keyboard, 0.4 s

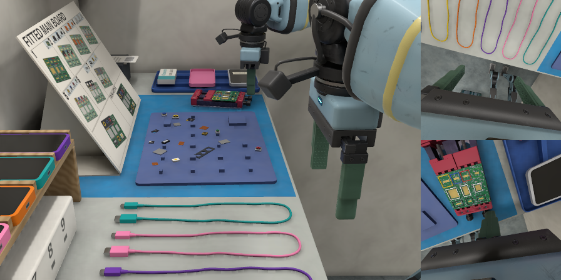R 109 393 1195, 1 100 0, 19 -1 98, 0. L 149 284 502, 0 100 0, -4 0 100, 110. Base. Camera 426, 0 41 91, 100 0 0

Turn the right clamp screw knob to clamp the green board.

R> a4 f2 s19
